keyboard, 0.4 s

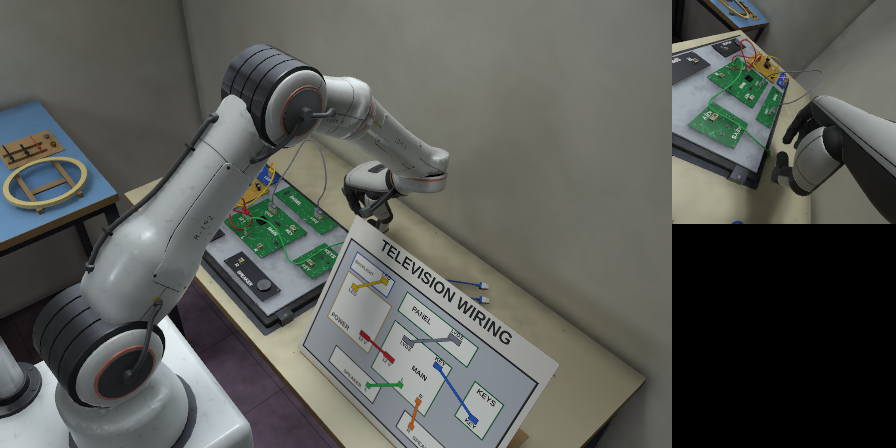R 68 875 973, 3 99 14, -57 -9 82, 6, tips 24 47 154, 25 87 156, 9 61 105, -14 57 94, -30 55 85. Base. Camera 967, 0 67 74, 100 0 0

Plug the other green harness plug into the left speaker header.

> w2 e1 thumb 0 -1 0 index 0 1 0
